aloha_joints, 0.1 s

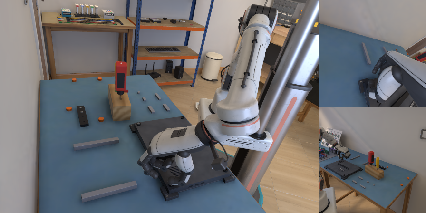R joints -76 29 87 -63 81 82, 335 572 832, 0 1 -100, 98 -22 -1, 12, tips 25 43 154, 25 91 156, 8 61 105, -14 57 94, -30 55 85. Torso joints 356. Base. Camera 361 1015 1345, 3 -85 -52, -99 -11 13
[-1.331, 0.506, 1.511, -1.100, 1.417, 1.433, 0.09, 0.025, 0.043, 0.154, 0.025, 0.091, 0.156, 0.008, 0.061, 0.105, -0.014, 0.057, 0.094, -0.030, 0.055, 0.085, 0.356, 0.000, 0.000, 0.000]

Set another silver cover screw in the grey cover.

[-1.335, 0.512, 1.507, -1.103, 1.421, 1.438, 0.10, 0.025, 0.042, 0.154, 0.025, 0.091, 0.156, 0.008, 0.062, 0.105, -0.014, 0.057, 0.093, -0.030, 0.055, 0.084, 0.356, 0.000, 0.000, 0.000]
